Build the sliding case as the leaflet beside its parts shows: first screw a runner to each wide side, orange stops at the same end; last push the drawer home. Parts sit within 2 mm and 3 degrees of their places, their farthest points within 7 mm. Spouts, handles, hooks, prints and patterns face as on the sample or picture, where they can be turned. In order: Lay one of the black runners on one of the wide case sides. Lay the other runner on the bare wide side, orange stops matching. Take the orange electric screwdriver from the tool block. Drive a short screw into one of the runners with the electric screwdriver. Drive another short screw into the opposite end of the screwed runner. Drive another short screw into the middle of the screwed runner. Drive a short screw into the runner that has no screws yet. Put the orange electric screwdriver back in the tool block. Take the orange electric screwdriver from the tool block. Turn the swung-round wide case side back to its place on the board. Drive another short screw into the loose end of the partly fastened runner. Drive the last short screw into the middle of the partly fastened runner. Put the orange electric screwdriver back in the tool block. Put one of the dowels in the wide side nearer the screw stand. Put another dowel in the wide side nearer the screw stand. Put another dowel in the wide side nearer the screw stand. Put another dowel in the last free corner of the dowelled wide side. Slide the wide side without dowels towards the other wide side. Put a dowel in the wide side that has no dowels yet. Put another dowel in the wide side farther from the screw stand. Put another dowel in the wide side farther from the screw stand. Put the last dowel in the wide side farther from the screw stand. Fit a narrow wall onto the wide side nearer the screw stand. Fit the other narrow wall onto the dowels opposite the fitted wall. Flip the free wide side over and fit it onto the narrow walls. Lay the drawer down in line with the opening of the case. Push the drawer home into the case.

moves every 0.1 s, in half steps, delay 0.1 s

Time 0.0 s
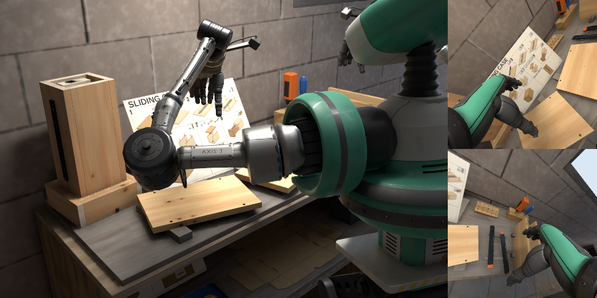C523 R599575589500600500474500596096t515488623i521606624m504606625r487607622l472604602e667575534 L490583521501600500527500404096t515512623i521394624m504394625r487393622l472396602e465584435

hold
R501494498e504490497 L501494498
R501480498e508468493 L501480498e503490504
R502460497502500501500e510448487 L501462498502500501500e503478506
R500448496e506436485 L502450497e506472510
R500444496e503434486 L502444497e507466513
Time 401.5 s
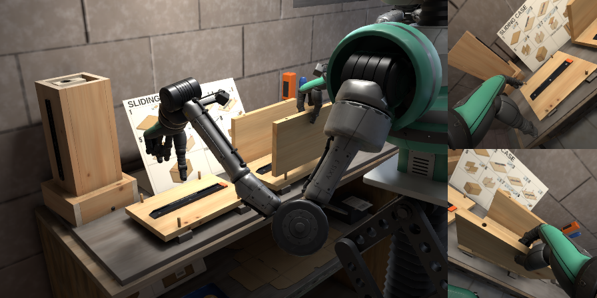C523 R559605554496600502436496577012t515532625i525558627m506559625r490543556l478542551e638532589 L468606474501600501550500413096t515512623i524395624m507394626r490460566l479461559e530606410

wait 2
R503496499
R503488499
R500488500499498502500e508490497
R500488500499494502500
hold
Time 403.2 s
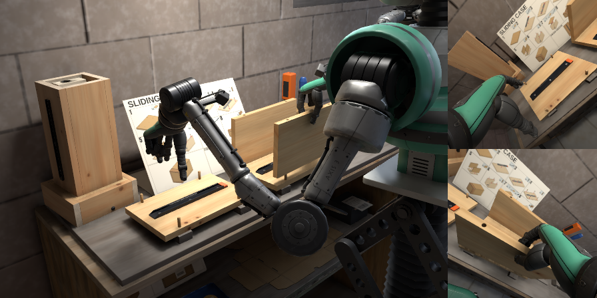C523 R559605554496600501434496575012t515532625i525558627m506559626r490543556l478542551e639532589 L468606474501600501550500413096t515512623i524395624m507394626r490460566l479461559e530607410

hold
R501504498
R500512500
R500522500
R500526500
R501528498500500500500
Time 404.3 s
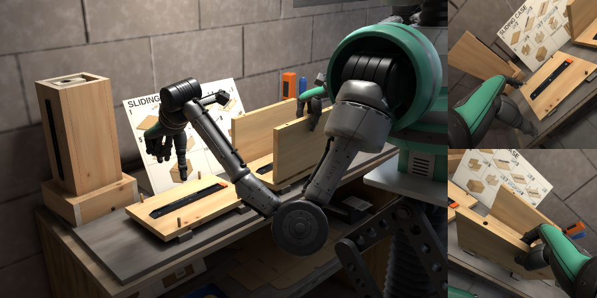C523 R559611554495600502434495575012t515532625i524558626m506559625r490543555l478542551e637536589 L468606474501600501550500413096t515512623i524395624m507394626r490460566l479461559e530607410

R501528498t502521493
R501528498
R503528499
R503528499
hold
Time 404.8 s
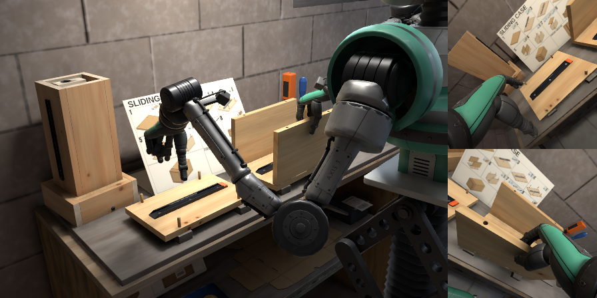C523 R559613554495600502434495575012t515531625i524557626m506558625r490544555l478542550e637537590 L468606474501600501550501413096t515512623i524395624m507394626r490460566l479461559e530607410

R501528498
hold
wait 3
R503520499t501511497i499494498m500496498 L495504502500492496500t500495501i500505501m500505500
R503512499t500501500i500499500m500499500 L490508502500484491500t500490501i500510501m500511500
R503506499t500499500i500501500m500501500 L487512502498478487500t500487501i500513501m500511500
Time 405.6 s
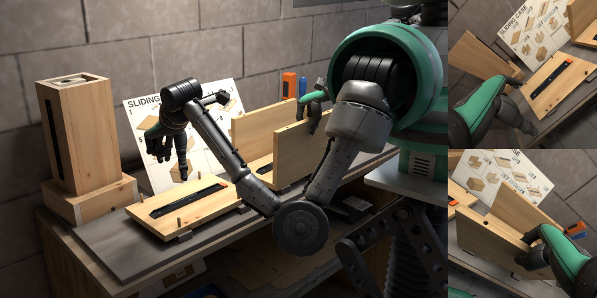C523 R559613554495600502434495575012t515531625i524557626m506558625r490544555l478542550e636537590 L468606473502600501551500414096t515511623i524396625m507395626r490460566l479461559e530607410

R503502499t500498500i500502500m500502500 L486512501499472484500t500487500i500511500m500511500
R503498499t500498500i499502500m500502500 L485514499499468481500t500488500i500511500m500512500
R501494498t500498500i499503500m500503500 L487516500499466481500t500488500i500510500m500512500
R501484498t500494499i499510499m500508500r500499502l501498503 L487516500498466483500t500486500i500511500m500512500
R501474498t500490499i500514499m500513500r500498506l500499503 L485516499499466484500i500511500m500511500
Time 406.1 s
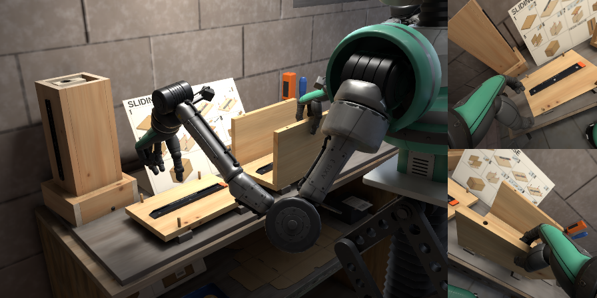C523 R559613554495600501434496575018t515528625i524560627m507561625r490544555l478542550e637537590 L465610474517599502570490430062t515491624i524415626m507414626r490460566l479461559e528606413

R500464500t500487499i500516499m500516500r500498504l501498505 L485516499500468482500t501491499i500504499m500505499r500500499
R500454500t500492500m500510500r500498506l500499503e514474496 L485516499499468481500t500502500i500502500m500502500r500499500
R498440499498502499500t500496500m500505500r500499505l501498503e513468493 L486516497499466481500t500501500i500502500m500502500
R490430497497506501500r500499505l501499503e506466492 L486516497499466481500t501487498i499510499m500509498r500500499l500499499
R473448495491518500500r500500502e476472490 L488518498499466481500t500499500i500502500m500502500r500501500l500499500
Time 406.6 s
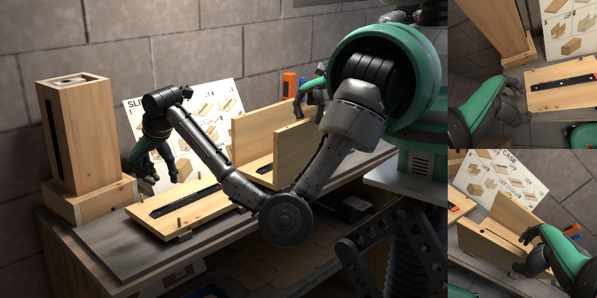C523 R559602554495600501434496575048t515515625i524578625m507578625r490540563l478539556e640532589 L462614474532595508585476454044t515482624i524424626m507424625r490459566l479461559e526606417

R457470491487528500500r500500501l500500502e451484490 L485516499498466483500t500501500e488492505
R449488489482534500500e438496490 L485518499499468481500r500500501l501500501e485486494
R447498488482534500500l500500501e439502488 L485518499499468481500e482482486
R447500488482534500500 L488518498499466481500i500499500e484482487
R449500489484534501500 L488516498499466481500e487488495
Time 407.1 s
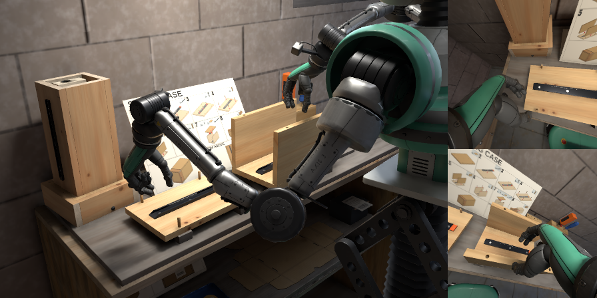C523 R549595551494599490454506589049t515515625i524579625m507578625r490540566l479539559e629528586 L459618474544588518589459481039t515480624i524426626m507426625r490460566l479461560e522604418

R450500487484534501500 L488516498500468482500e487486495
R450500487483534502500 L488518498500468482500e487486495
R450500487483534502500 L487516495498466483500e485480490
R449500489484534501500 L488518496499466481500e486482493
R450500487482534500500 L488518496499466481500e484480492
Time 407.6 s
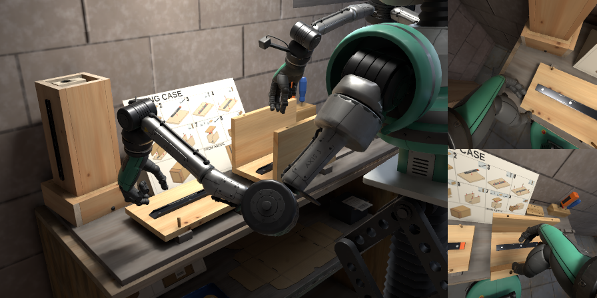C523 R536594548489597478480519596049t515515625i524579625m507578625r490540566l479539559e615530582 L456622474551581531584446505040t515480624i524426626m507426625r490460566l479461560e518600416

R450500487481534501500 L488516498499466481500e486484497
R452500488483534502500 L488516498499466481500e487488502
R452500488484534501500 L488518496499468481500e488486501
R452500488484534501500 L488516496499468481500e489488503
R450500487482534500500 L488516496498466483500e491496509
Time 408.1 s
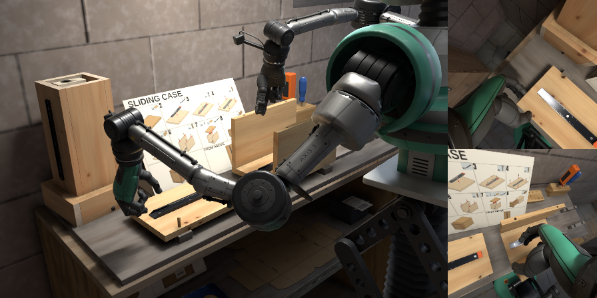C523 R522594544479592467513536593049t515515625i524579625m507578625r490540566l479539559e603534576 L453626474553571547565431531040t515480624i524426626m507426625r490460566l479461560e515596415

R450500487481534501500 L490516497499468484500e492496507
R450500487483534502500 L490516497499470484500e492490503
R452500488483534502500 L490514497499474486500e493492505
R453502486484534501500 L492518498499478488500e495498509
R451502486484534501500 L496524498499486493500
